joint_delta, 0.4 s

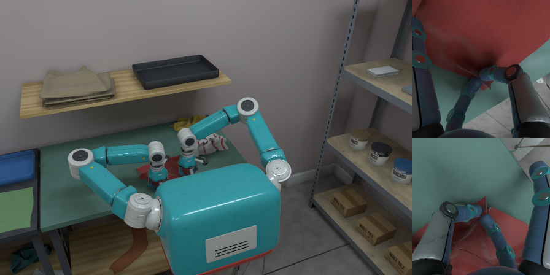R joints 123 32 -94 105 114 -69 0, 376 1 816, 0 0 -100, -2 100 0, 0, tips 0 -8 120, 75 0 122, 0 5 119, -75 0 122. L joints 98 58 -72 134 -87 86 8, 359 146 808, 13 -2 -99, 2 -100 2, 1, tips 0 7 119, 84 0 118, 0 -8 118, -83 0 118. Torso joints 243. Base. Camera -824 368 1858, 78 -30 -55, -35 -94 0

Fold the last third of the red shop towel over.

R500500500499500499499499t500510494i500500500m500485490r499500500 L498500498500498500500523t500511505i511500491m500489505r488500491 B500500500
